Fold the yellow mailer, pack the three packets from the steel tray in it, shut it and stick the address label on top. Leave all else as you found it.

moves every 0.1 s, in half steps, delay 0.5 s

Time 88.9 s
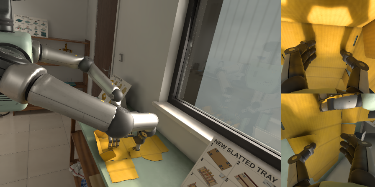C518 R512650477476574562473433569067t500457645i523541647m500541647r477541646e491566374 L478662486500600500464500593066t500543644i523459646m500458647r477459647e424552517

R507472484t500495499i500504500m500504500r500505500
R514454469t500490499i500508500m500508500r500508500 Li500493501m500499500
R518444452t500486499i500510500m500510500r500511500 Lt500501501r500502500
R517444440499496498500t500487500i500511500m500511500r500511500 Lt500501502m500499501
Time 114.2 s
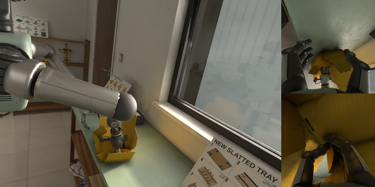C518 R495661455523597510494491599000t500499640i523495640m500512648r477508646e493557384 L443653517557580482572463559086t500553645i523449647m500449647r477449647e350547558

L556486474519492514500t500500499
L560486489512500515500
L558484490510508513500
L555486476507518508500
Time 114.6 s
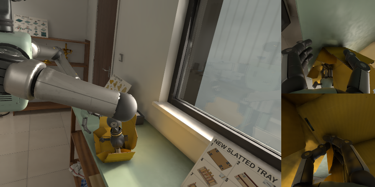C518 R495661455523597510494491599000t500499640i523495640m500512648r477508646e493557384 L448651504552586497569461561086t500553645i523449647m500449647r477449647e368549556

L550492463506526504500r500502500
L543500462497526514500r500503500e553486471
L538506461489522528500r500505500
L530512467489516532500
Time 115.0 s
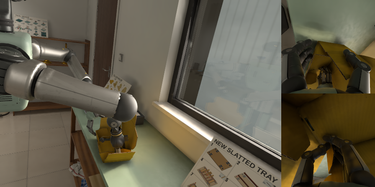C518 R495661455523597510494491599000t500499640i523495640m500512648r477508646e493557384 L460648500544590506572461557086t500553645i523449647m500449647r477447647e389547549

L523512476489510532500r500506500
L512502487487502537500t500498501m500501500
L502490495485496543500r500506501
L503484497485492543500
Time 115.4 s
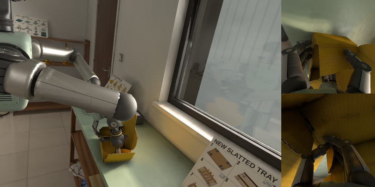C518 R495661455523597510494491599000t500498640i523495640m500512648r477507646e493557384 L467648494534594498585470544088t500554644i523449647m500448647r477446646e400544543

L506486498487490537500t500497501
L506492498492494524500t500496501r500500499
Lr500498500
Lr500497500
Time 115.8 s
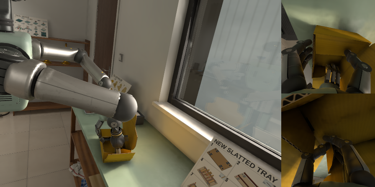C518 R495662455523597510494491599000t500498640i523495641m500512648r477507646e493557384 L470648490509599489590497543088t500555645i523449647m500449647r477449646e410543536

Lt500497500
L499504503499498503500t500497500i500501500m500501500r500502500
L504504500499492503500t500495500i500505500m500505500r500506500
L511504500499488503500t500492500i500508500m500508500r500509500
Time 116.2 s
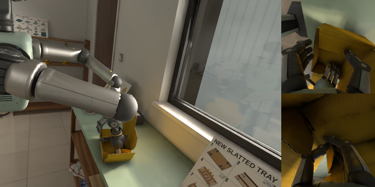C518 R495662455523597511494491599000t500498640i523495641m500512648r477507646e493557384 L470645489493598484587514546087t500553645i523449647m500449647r477451646e416542530

L515506500504486499500t500489500i500511500m500511500r500510500
L515508500507486495500i500505500m500505500r500505500
L513510499510490487500i500505500m500505500r500504500
L510510503513490478500t500504500i500501500m500501500
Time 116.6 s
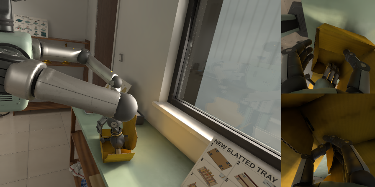C518 R495662455523597510494491599000t500498640i523495641m500512648r477507646e493557384 L471645489492598483586515548083t500551645i523450647m500450647r477452647e416542529

L507506506514486471500t500494499i500509499m500509499r500507499
L506498510514478469500t500485498i500512499m500512499r500511499
L506494515509460464500t500481497i500513499m500512499r500510499e461502537
L507494523502444461500t500502500i500498500m500496500r500496500
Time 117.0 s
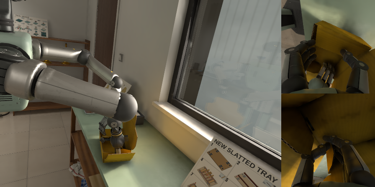C518 R495662455523597510494491599000t500498640i523495640m500512648r477507646e493557384 L474646489499599488582508557065t500541645i523459647m500459647r477460647e416543529

L505496530493434460500t500509501i500494501
L504500533484430465500i500492501
L504506531478432487500i500494501
L505512528472444511500
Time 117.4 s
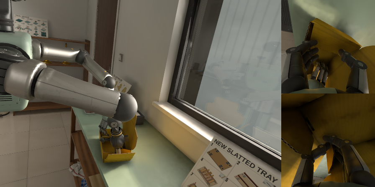C518 R495662455523597510494491599000t500498640i523495641m500512648r477507646e493557384 L475646491523597499569484570044t500531644i523468646m500469646r477470646e410544536

L509520518474468538500
L509524507479490556500
L506520493496512538500i500502500
L501518487511530506500e531494475
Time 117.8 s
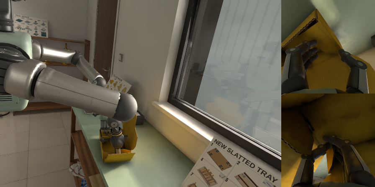C518 R495661455523597510494491599000t500498640i523495640m500512648r477507646e493557384 L476645498541591507523482596058t500539645i523461647m500462646r477463646e400550542

L497518493524538480500i500503500e499494503
L496518501532536466500
L498516505532534468500i500503500
L502516506530532477500
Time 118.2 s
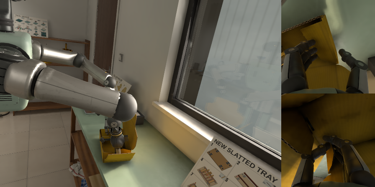C518 R495662455523597510494491599000t500498640i523495640m500512648r477507646e493557384 L477649499513599498514500599060t500539645i523459647m500462646r477463646e409550535

L505514507528532485500i500504500
L503510507527532492500i500505500
L501508508520532501500i500507501
L497510510516532509500t500496500i500510501
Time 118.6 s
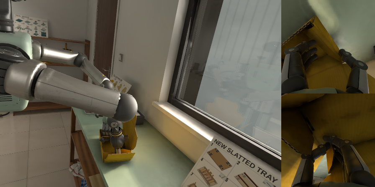C518 R495662455523597510494491599000t500498640i523495640m500512648r477507646e493557384 L477652499531594512538476590060t500540645i523459646m500462646r477462646e407550537

L495510509513526510500t500494500i500510501
Lt500493500i500510501
L496508501507512502500i500510500
Lt500492500
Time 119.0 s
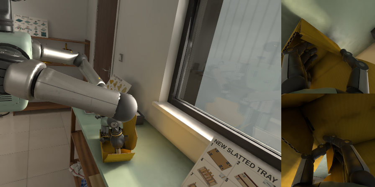C518 R495661455523597511494490599000t500498640i523495641m500512648r477507646e493557384 L478653500540590518552461576064t500544645i523457646m500462646r477462646e408549536

Lt500491499i500510499
R497540486t500510495m500484495r500491496 L499506503503506501500t500490499i500510499
R495534487t500504498m500494498r500497498 L500504504500496494500t500489499i500511499
R496526489t500499500m500500501r500501500 L502502506499486486500t500489499
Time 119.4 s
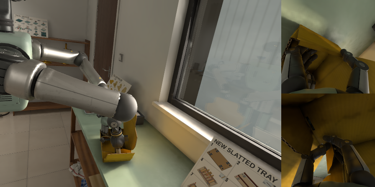C518 R495661455523597511495490599000t500498640i523495641m500512648r477507646e493557384 L478653501539590518559460570064t500544645i523459647m500462646r477462646e409548536

R493522494m500500501 L505494507503490471500t500490499i500511499e478510515
R492522497t500499500i500501500m500501500 L503486503513498456500e472508522
R492526497i500502500r500501500 L502482499519508460500e485496512
R491530495t500498500i500504501m500504501r500503500 L500486494521516477500t500497500e504488499
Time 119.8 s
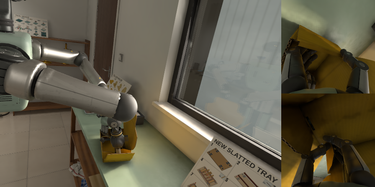C518 R495661455523597510495491599000t500498640i523496641m500512648r477507646e493557384 L478653501540590519557460572062t500542645i523460647m500462646r477462646e408549536

R491534493t500493501i500513503m500507501r500507500 L502494493520520496500t500501500e514486492
R493538492t500488503i500519506 L502502493516520509500t500505501
Rt500486505i500524509 L501508497507516519500t500506500i500505499
Rt500483506i500528510m500508504 L501512502499510524500t500505500i500504499
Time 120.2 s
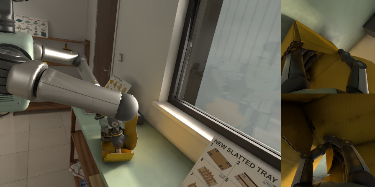C518 R496662455522597509495492600000t500496640i523495640m500512646r477508646e492557385 L479651501560576526542443571054t500534644i523464647m500462646r477462646e404550539

Rt500480507i500531511m500508505 L498516505498506522500t500503500i500502499
R491536493t500478507i500533511m500508505 L497522508500504515500t500502501i500501500
Rt500483507i500526511m500508504 L495528510499504513500i500499500
Rt500492504i500515508m500504502 L495534510499502513500i500497500
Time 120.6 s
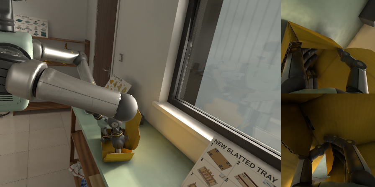C518 R496662455522597509495492600002t500493639i523499638m500513644r477514646e492557386 L480651500560576525553439559057t500537645i523467646m500462646r477462646e407548537

Rt500500502i500508506m500499500r500497499 L496536512497502514500i500496500
Rt500506499i500504504m500496499r500494498 L496538512495502515500t500496502i500494501
Rt500508498i500503504m500495498r500493498 L495538515494500513500t500494502i500493501
Rt500507498 Lt500492502i500492500
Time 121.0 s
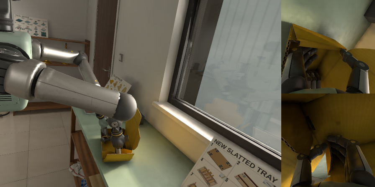C518 R495662455522597509495492600008t500488641i523508640m500514646r477515646e492557386 L480652499553581523560444557062t500542644i523469646m500462646r477462646e408548536

Rt500504500 Li500493500
Rt500499501i500506506m500499501r500500501 Lt500490503i500493500
R492536490t500496503i500507507m500501502r500503502 L493538516t500489503i500493500
Rt500494503i500508507 L493540516t500488502
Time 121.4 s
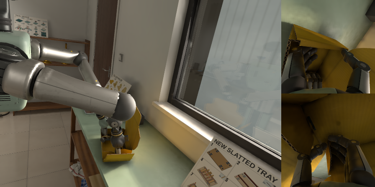C518 R495662455522597509495492600004t500491641i523507640m500513645r477510645e492557386 L480652499552582524562445556066t500545644i523466647m500462646r477462646e409548535

L493544516t500488502i500494499
Rt500493504m500502502 L493546516t500487502
Ri500509507r500501500 L493548516t500486502
Rt500493504
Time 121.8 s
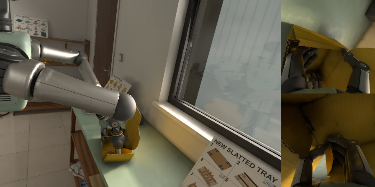C518 R495662456521597509495491600001t500493640i523506639m500511644r477509645e492558386 L480652499552582524562444555065t500544645i523463647m500462646r477462646e410548535

Rm500503501r500501500 Lt500485501
Rt500492503r500501500
Lt500484500i500496499
hold
R495540493t500492504 L491530514t500483500
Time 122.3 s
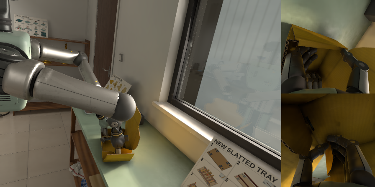C518 R495662456522597510495491599001t500493641i523506640m500511645r477511646e492558386 L480652499553581525561443555063t500543645i523462647m500462646r477462646e410548535

R497542493 L491510514
R500544494 L495496515491500506500t500483500
R502548493i500510507m500503502 L501490514493502494500i500498500
R502548493 L511496513495506483500i500501500
L522502513497506475500t500494499i500504500
L518506519488490475500t500500499i500507500e458530525
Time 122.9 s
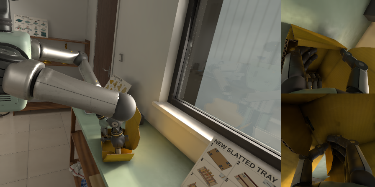C518 R495662456521597509495492600002t500492641i523505640m500511645r477512646e492557386 L480651499552582524562444555059t500539645i523460646m500462646r477462646e409547536

Re494518511 L509508522475472480500t500504500i500509501e452540525
Rr500501500 L502516516473472502500t500507500i500510501
L503524507481484527500t500508500i500510500
L501524502495504536500t500509500i500508500
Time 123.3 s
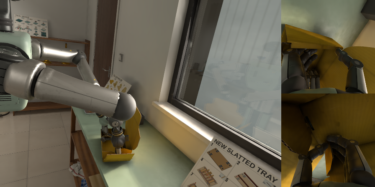C518 R495662456521597508495492600002t500491641i523505640m500511645r477512646e492558387 L482649501562576520557438555047t500527645i523454646m500462646r477462646e404547540

L497520497507520534500t500507500i500506500
L493514498512528530500t500504500
L492506501510526526500t500501500
L492506501507520519500
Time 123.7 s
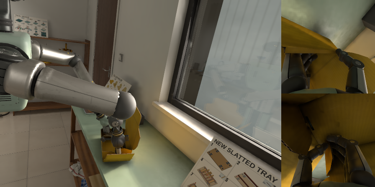C518 R495662456521597508495493600002t500491641i523505640m500511645r477513646e492557387 L483652503558579518546449573053t500533645i523461646m500462646r477462646e400553542

Lt500496500
R501548491 Lt500493500
Lt500492500
L494504502506512509500t500491499i500504498
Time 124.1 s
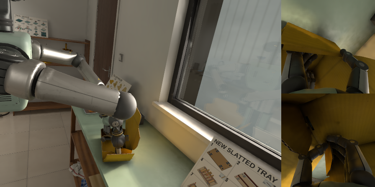C518 R496662456520598508495493600002t500491641i523505640m500511645r477513646e492557387 L482653503545588515563457564065t500545645i523462647m500462646r477462646e405551538

R498546490 L498502505501500502500t500490500
R498544490 L502498510495490493500t500489500
R496544491 L504492509499492477500t500490499i500505498
L504486505509500462500t500492499e463506525
L504484500516510464500i500507499e476498516
L506488498521518477500t500498500
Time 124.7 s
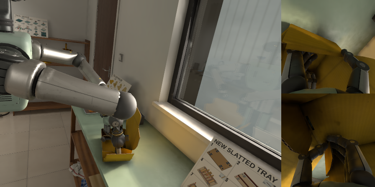C518 R496662456520598508495493600002t500491641i523505640m500511645r477513646e492557387 L483653503544589515563457565065t500545645i523461647m500462646r477462646e405551539

L507496497521522494500t500504501
L507502497520522507500t500505501i500509500
L505510502512516515500t500505501i500510500
L503516507507510517500i500510500
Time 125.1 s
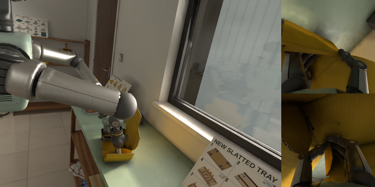C518 R496662456521597508495493600002t500491641i523505640m500511645r477513646e492557387 L483651504560578518550445567055t500535644i523460646m500462646r477462646e399552542

L503516512504508516500t500502500i500510500
L501514514505508513500
L500518517504504511500
L500524517502500510500
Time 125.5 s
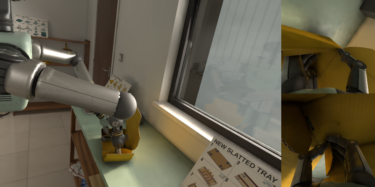C518 R496662456521597509495492600002t500491641i523505640m500511645r477513646e492557387 L484651502564574519558437551057t500537645i523460646m500462646r477462646e402550541

L498524518501500508500i500507500
L499522520t500496500i500506500
Li500504500
Lt500494501
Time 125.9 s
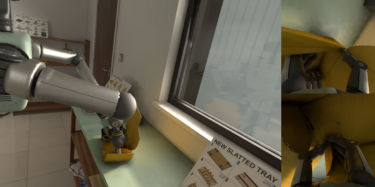C518 R495662456521597509495492600002t500492641i523505640m500511645r477513646e492557387 L484652501558579517566441547061t500541645i523463646m500462646r477462646e404550540

Lt500493501
L500524522497498508500i500503500
L500528522496498512500t500492501i500502501
L498534522497498514500t500491501
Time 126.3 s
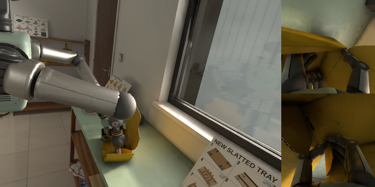C518 R495662456521597509495492600002t500492641i523505640m500511645r477513646e492557387 L484653501557580518567442547064t500544644i523465646m500462646r477462646e404550539

L498538522495498515500t500490501i500501501
Li500501500
L499538524t500488501
Li500500499
Lt500487501
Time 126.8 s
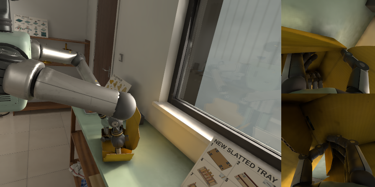C518 R495662456521597509495492600001t500492641i523505640m500511645r477513646e492557387 L484653501556581518567444548064t500543645i523464647m500462646r477462646e405550539

L498536522t500486501i500499500
R497542493 L501518519493494509500t500486501i500499500
L503498512489490504500t500485501
L501486504484488502500t500486500
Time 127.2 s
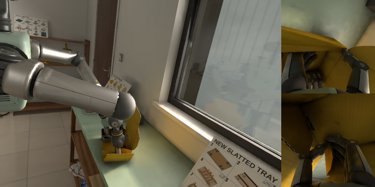C518 R495662456521597509495491600001t500492641i523505640m500511645r477513646e492557387 L484653501555581518567444548064t500544645i523464647m500462646r477462646e405550539

L497482493480488504500
L495492483478502520500t500494499
L499510477476520537500t500500499e521480487
L502526471474532553500t500505499i500499500
L503530471474538560500t500509500
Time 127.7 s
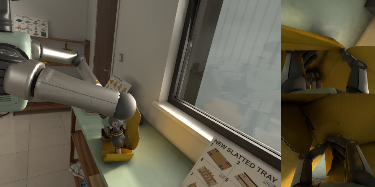C518 R496662456521597509495492600001t500492641i523505640m500511645r477513646e492557387 L484651501556581518564444553057t500536646i523462647m500462646r477462646e404550540

L502530473476536553500t500508500
L501532476479528545500
L500536485487516527500t500503500
L502540493
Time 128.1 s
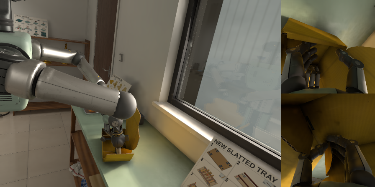C518 R495662456521597508495493600001t500491641i523505640m500511645r477513646e492557387 L483651498540592502576466555051t500530645i523463647m500462646r477462646e407547538

L498540501
L498532501i500501500
L498534501t500502500
hold
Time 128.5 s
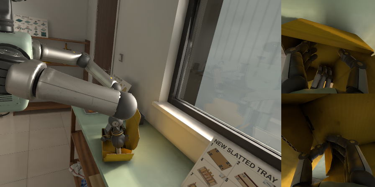C518 R496662456521597508495493600001t500491641i523505640m500511645r477513646e492557387 L483658492503598480592504538058t500538645i523462647m500462646r477462646e420550524

Lt500503501
Lt500504501i500504502
Rt500494503i500507504m500503501 Lt500505502i500505503
R496538491t500498501i500503502m500501500 Li500506503
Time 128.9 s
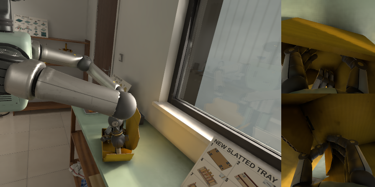C518 R495662456521597509495492600002t500491641i523505640m500511645r477513646e492557387 L483661491502598480593505537058t500538644i523460645m500462646r477462646e421552522

R496534491t500499500i500500501m500501500 Lt500506502
R496524495r500501500 Li500506502
R495514498t500498501i500501501m500501501r500502500 Lt500507502i500507502
R493496498t500497501m500502501r500502500 L494534500t500508502i500508502
R491476499t500496501i500504501m500504501r500503500 Li500509502
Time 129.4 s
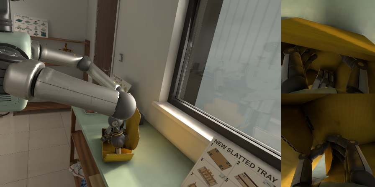C518 R495662456521597509495492600002t500492641i523505639m500511644r477513646e492557387 L483661491502598480593506537058t500537644i523459646m500462646r477462646e421552521

R491446504t500491502i500510503m500508501r500507500 Lt500510502i500510502
R486428503t500486503i500517505m500512501r500511500e509454501 Lt500510502
R488434503t500483503i500520505m500514501r500513500 Li500510501
R490452495t500483502i500519504m500514501r500513500 Lt500510502i500510501
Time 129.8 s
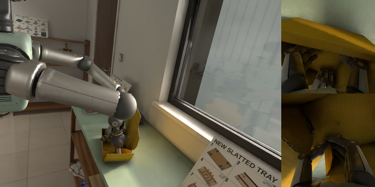C518 R495662456521597508495493600003t500491641i523506640m500512645r477514646e492557387 L483661492501598480593506537056t500536644i523458646m500462646r477462646e421552522

R491454482498488501500t500484501i500517502m500513500r500512500 Lt500510502i500510501
R491444467498474501500t500485501i500515501m500513500r500512500e514448458 Lt500511501
R494442446497456499500t500486500i500514500m500512500r500512500e516430436 Li500511500
R496448431497442499500t500486500i500513500m500512500r500512500e512440411
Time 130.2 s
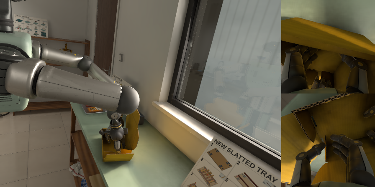C518 R492648456522597508494493600027t500479644i523521644m500523646r477524646e494549387 L483661491501598481593506537058t500538645i523460647m500462646r477462646e421551522

R497454428496438500500t500487500i500512500m500512500r500512500 Lt500511501
R498458434496442500500t500490500m500509500 Lt500511501
R499468449498454501500i500504500 Lt500511501
R499478466498466501500i500501500
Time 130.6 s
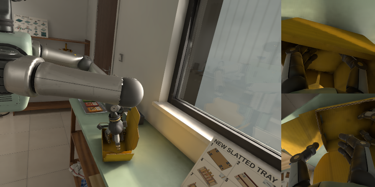C518 R490637449521597511476494597060t500461645i523540646m500539646r477539646e496539378 L483661491501598481593506537059t500538645i523461647m500462646r477462646e421551522

R496494478498476494500 Lt500511501i500511501
R487504484499478486500
R474516478502470473500 Lt500512501
R464522469503458464500
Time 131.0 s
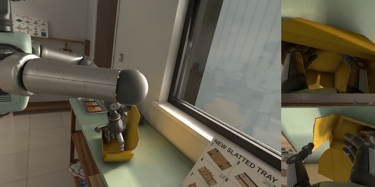C518 R489627435516597517438496578083t500449645i523551647m500550647r477550646e496531357 L483661491501598481593506537059t500539645i523461647m500462646r477462646e421551522

R457524463504452460500 Li500511500
R460524464504454462500
R470518473503466471500
R484512482503478481500 Lt500511501i500511500
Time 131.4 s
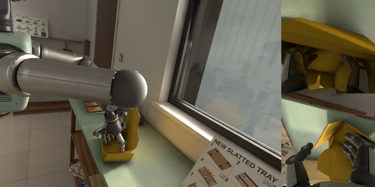C518 R486627430522595521424504564085t500448645i523552647m500551647r477550646e495532352 L483661491501598481593506537059t500539645i523461647m500462646r477462646e421551522

R490510491501484487500 Li500511500
R489510494500486489500
R489508494502486488500
R484510493503486490500e455544413
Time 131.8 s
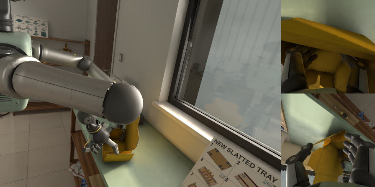C518 R478631422538586533411525538085t500448645i523552647m500551646r477551646e493540343 L482661491501598481593506537060t500540645i523462646m500462646r477462646e421552522

R486510493503486490500e435556401 Lt500510501
R491518488501484491500e426552405
R497532486500484494500e440536429
R499546487500484496500 Lt500509501
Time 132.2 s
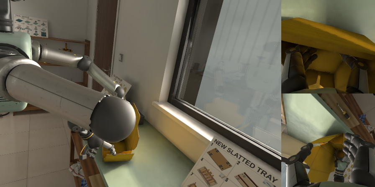C518 R475633420542582539410533528085t500448645i523552647m500551646r477551646e488545333 L483661491502598481593506537060t500539645i523462646m500462646r477462646e421551522

R502560493
R504568499
R503554503503498497500
R501534504 Li500512501
